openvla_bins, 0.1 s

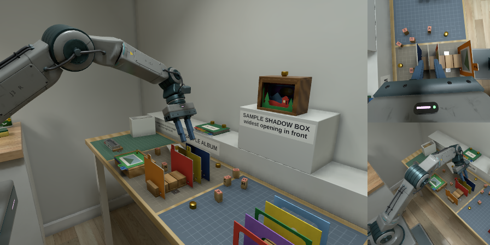R 14 52 766, 30 94 -16, -81 16 -57, 26. Base. Camera 408, -2 -96 -26

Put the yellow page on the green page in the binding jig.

128 128 128 128 128 128 61 128 128 128
